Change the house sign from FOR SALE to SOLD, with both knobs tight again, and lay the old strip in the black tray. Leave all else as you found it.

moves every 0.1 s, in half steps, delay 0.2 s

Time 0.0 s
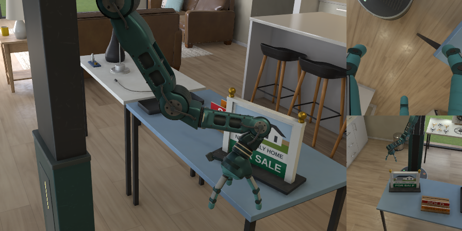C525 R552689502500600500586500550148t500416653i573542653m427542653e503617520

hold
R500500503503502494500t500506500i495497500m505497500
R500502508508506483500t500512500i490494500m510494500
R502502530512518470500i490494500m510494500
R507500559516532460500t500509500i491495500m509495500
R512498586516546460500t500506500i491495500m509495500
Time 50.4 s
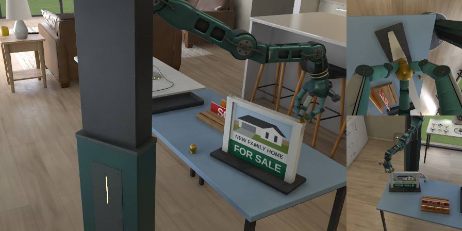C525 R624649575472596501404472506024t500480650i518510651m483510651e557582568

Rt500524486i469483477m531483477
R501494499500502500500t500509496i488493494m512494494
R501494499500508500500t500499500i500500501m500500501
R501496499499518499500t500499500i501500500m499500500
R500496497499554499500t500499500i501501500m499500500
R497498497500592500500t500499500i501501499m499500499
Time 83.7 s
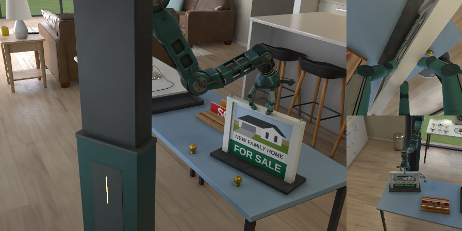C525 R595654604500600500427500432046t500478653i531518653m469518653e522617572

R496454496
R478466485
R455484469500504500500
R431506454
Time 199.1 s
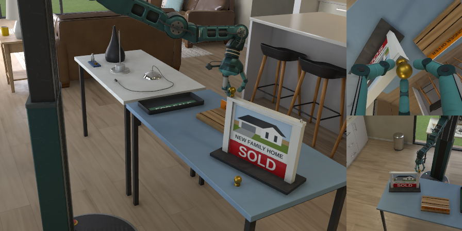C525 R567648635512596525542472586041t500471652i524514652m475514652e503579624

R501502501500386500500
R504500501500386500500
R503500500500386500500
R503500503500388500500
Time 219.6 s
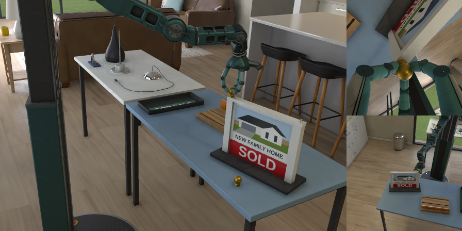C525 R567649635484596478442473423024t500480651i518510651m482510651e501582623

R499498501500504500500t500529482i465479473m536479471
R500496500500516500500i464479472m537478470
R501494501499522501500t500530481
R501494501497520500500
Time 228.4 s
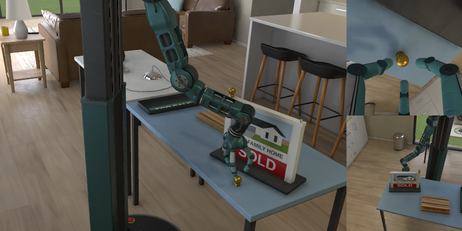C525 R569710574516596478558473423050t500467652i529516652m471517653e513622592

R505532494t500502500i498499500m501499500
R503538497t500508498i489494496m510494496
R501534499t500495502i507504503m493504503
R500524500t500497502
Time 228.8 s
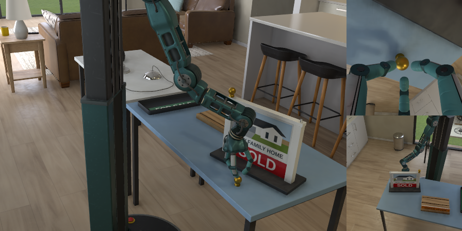C525 R570715573516596478557473423031t500474650i520511650m481511650e519619590

R500512500t500495502m492504503
hold
R500500500
hold
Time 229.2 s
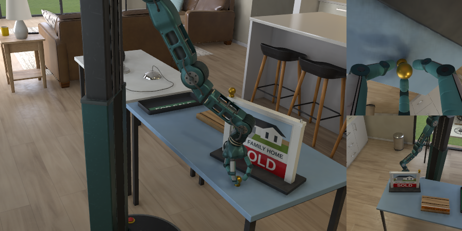C525 R570720573516596478557472423040t500471652i525514652m476514652e523617589

Rt500502500i498499500m502499500
Rt500504500i496498500m503498500
Rt500504500
Rt500504500i496498500m503498500
Rt500504500i496498500m503498500
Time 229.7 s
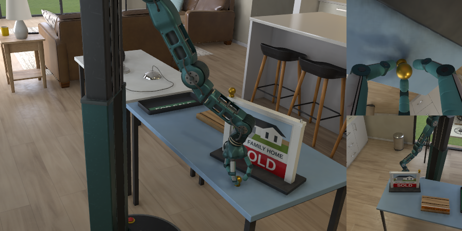C525 R570720573516596478557473423036t500474652i522513652m477513652e523617589

Rt500504500i496498500m503498500
Rm503498500
Rt500507497i491495496m509495496
Rt500514493i482490490m517490491
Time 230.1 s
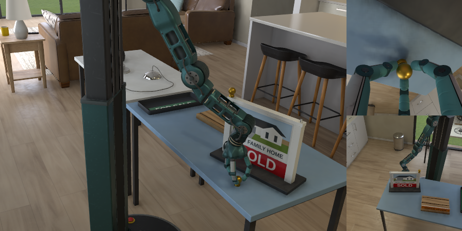C525 R570720573516596478557473423030t500477653i520511653m479512652e523617589

Rt500516492i480488488m520489489
Rt500514494i482490490m517490491
Rt500513494
hold
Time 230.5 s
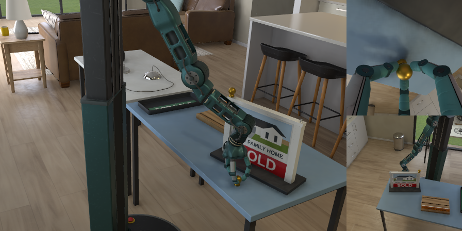C525 R570720573516596478557473423026t500479651i518510651m481511651e523617589

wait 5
R503480500
R501462499500498500500
R503448494497482497500
R507442487493464496500t500515493i480488489m519489489
R516438474493448496500t500517491i478487486m522488487
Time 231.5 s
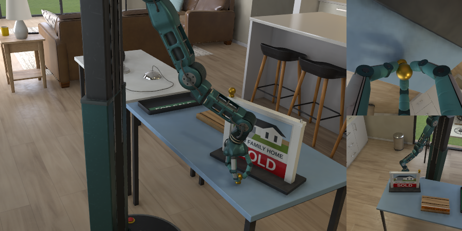C525 R570714573517596478559473424026t500479651i518510651m481511651e516620591

R526438464494438495500t500518491i476486485m523487486
R533436459494434495500
R537432458496432496500t500519490m524486485
R543426458496430496500i475486484
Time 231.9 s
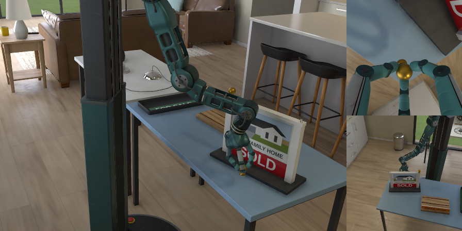C525 R574701567529594483582467454025t500479651i518510651m481511651e514621591

R547424459497430497500
R551418463499430499500
R556414464499432499500
R561410473499434499500
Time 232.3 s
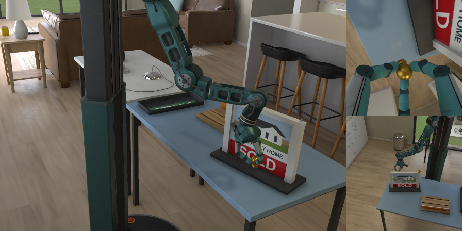C525 R584685559536593498593464500025t500480651i518510651m481511651e521617586

R562410481500438500500
R563408491500442503500
R564408502499444504500
R566410515497448503500
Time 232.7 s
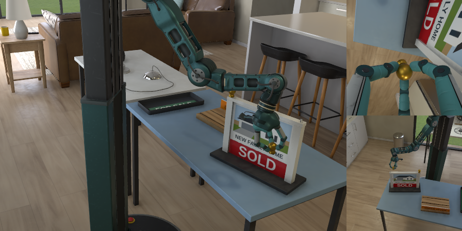C525 R596667554533593515583464542025t500480651i518510651m481511651e534608580

R566414526497452503500
R565418539496456504500
R564424552496458504500
R558442566496460504500
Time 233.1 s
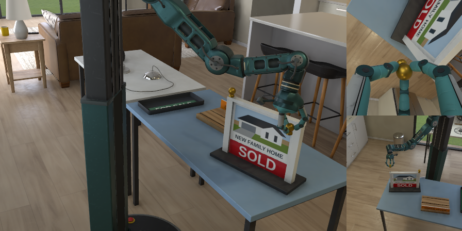C525 R610648557523594524562467571025t500480651i518510651m481511651e548594579

R553462572496464504500
R536496558494470503500
R521522539497478500500
R508528518500488500500
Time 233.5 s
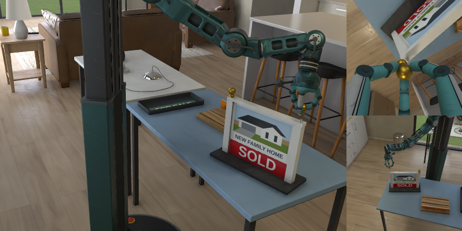C525 R622637571513596526541471586025t500480651i518510651m481511651e558581586

R502518504
R500512497
R499510499
hold
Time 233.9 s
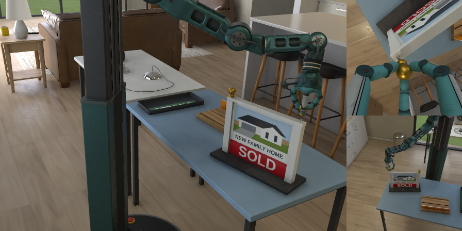C525 R623642575510596526534472590025t500480651i518510651m481511651e559580588

hold
hold
hold
R501506499
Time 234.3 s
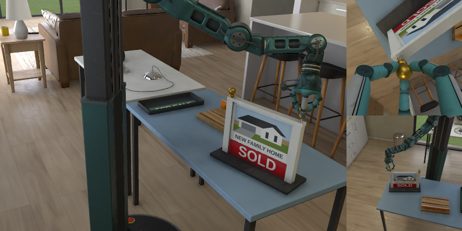C525 R623643575510596526534472590025t500480651i518510651m481511651e559580588

R500514497
R499516499
R500514500
R500514500
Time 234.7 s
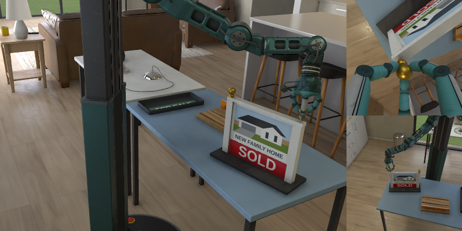C525 R623645574510596526535472590025t500480651i518510651m481511651e559580588

R500512500
R500508500
hold
Rt500520490i474485483m525486484
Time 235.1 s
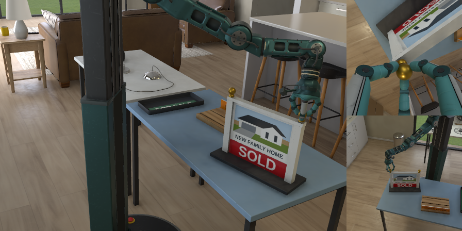C525 R623648574510596526535472590025t500480651i518510651m481511651e559579587

hold
hold
R500500500500506500500
R500500500500514500500
R500500500500532500500
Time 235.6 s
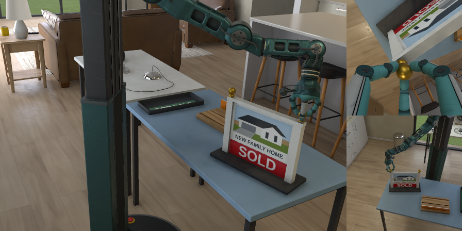C525 R623648574511596526536472589025t500480651i518510651m481511651e559579588

R499500501500552500500
R499500501500582500500
R499500504500606500500
R499500504500618500500
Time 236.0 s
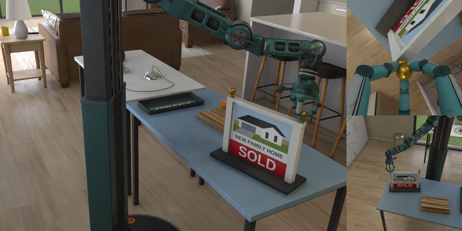C525 R623648574520596520566472570025t500480651i518510651m482511651e559579587

R500500503501620501500
R502500504501620501500
R503500503500620500500
R503500503501620499500
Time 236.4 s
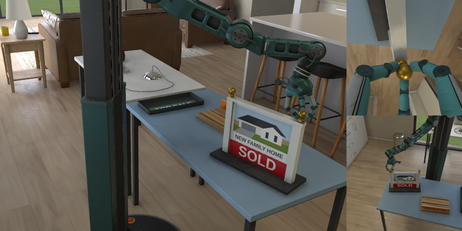C525 R623648575528596498596472495025t500480651i518510651m482511651e560577587

R504500501501620499500
R504500501501620499500
R506500500500622500500
R504500498501622499500
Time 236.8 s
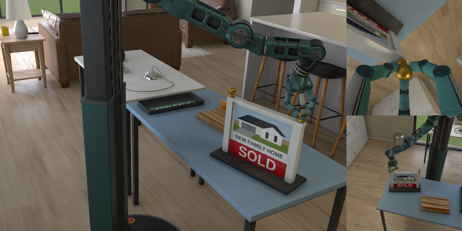C525 R623648575517596477558471423025t500480651i518510651m482511651e560578587

R504500498501620499500
R503500497501620499500
R504500496500622500500
R503500494500622500500
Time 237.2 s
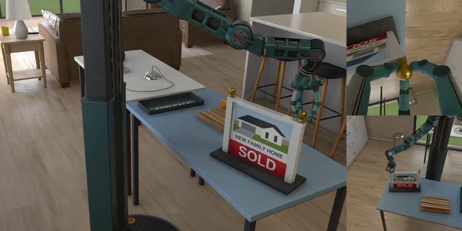C525 R624648575493596473478472407025t500480651i518510651m482511651e559579587

R501500496499620499500
R500500494499620499500
R500500494499614499500
R500500497499572499500
